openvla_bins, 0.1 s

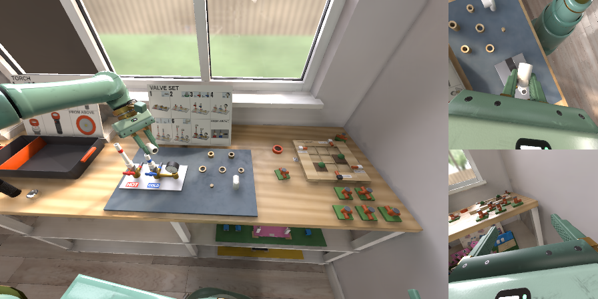R 553 399 397, 37 -61 70, 93 29 -24, 110. L -254 -4 546, 37 83 42, -63 55 -54, 24. Camera 593, 0 -70 -71

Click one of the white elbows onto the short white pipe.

128 128 128 128 128 128 255 121 126 129 128 105 103 32
